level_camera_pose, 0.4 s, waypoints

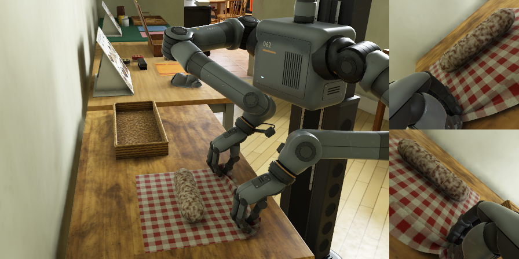R 92 563 986, -3 100 -1, -98 -3 -20, 0, tips 18 44 120, 25 59 123, 6 59 123, -13 56 121. L 134 563 749, -3 100 -1, 98 3 20, 0, tips 18 -42 121, 24 -56 123, 6 -57 123, -13 -55 121. Base. Camera 578, 0 40 92, 100 -1 0
R523641496497600499402497480000t500500500i500500500m500500500r500500500 L534641437497600499598503520000t500500500i500500500m500500500r500500500 B500500500

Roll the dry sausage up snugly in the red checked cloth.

R518634495498600500402498480000t501512495i499491497m500495498 L530635436498600499598502521000t501485494i499508497m500506498r500502500
